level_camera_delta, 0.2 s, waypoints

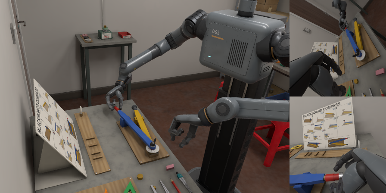R -116 735 1158, 28 63 -73, -93 0 -36, 17, tips 17 23 123, 25 69 124, 6 45 69, -13 40 62. L 153 592 730, -35 91 -23, 72 10 -69, 14, tips 17 -25 124, 25 -68 125, 6 -43 74, -13 -40 66. Camera 791, 3 49 87, 100 -6 0

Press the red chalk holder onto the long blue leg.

R500500500500500500498t500502500i500501500m500499505r500500504 L500500500500500500499t500500500i500499500m500500499r500500499
